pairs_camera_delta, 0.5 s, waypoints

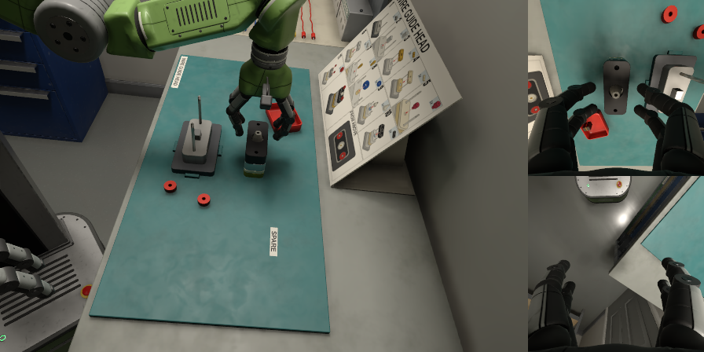R -309 141 348, -11 63 77, 80 -41 45, 126, tips 18 -74 147, 18 74 147, -18 74 147, -18 -74 147. L -10 -101 692, -11 63 77, -99 -10 -6, 58, tips 18 37 147, 18 -37 147, -18 -37 147, -18 37 147. Base. Camera 580, 11 -63 -77

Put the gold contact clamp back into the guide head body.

R: position x=+0 y=+0 z=+0 rotation rx=+0.1 ry=+0.0 rz=+0.0 | L: position x=-10 y=+55 z=+68 rotation rx=+0.0 ry=+0.3 rz=-0.2 grip=+1 thumb thumb_x=+0 thumb_y=+0 thumb_z=+0 index index_x=+0 index_y=+0 index_z=+0 middle middle_x=+0 middle_y=+0 middle_z=+0 ring ring_x=+0 ring_y=+0 ring_z=+0 | base forward=+0 left=+0 turn_left=+0.0
